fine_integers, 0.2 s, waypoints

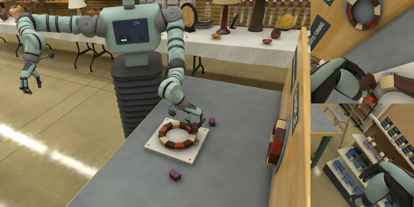R 428 -428 243, 0 0 -100, 92 -39 0, 41, tips 12 12 104, 17 66 105, 4 67 105. L 570 263 80, 0 0 -100, -1 -100 0, 20, tips 12 -23 104, 17 -55 105, 3 -56 105. Base. Camera 1260 124 676, -83 -2 -56, 2 100 -8
42804,-42755,24267,26191,17337,-62,4140,1243,1223,10424,1722,6593,10506,376,6651,10488,56988,26322,7987,-31379,134,74,1961,1192,-2335,10377,1719,-5511,10509,301,-5601,10492,0,0,0

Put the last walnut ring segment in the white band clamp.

42805,-42756,24264,26193,17341,-57,4136,1250,1231,10425,1719,6598,10503,379,6656,10484,56978,26434,7935,-31399,158,59,511,1370,-4268,9697,1667,-4197,10116,334,-4971,10277,10,-5,1
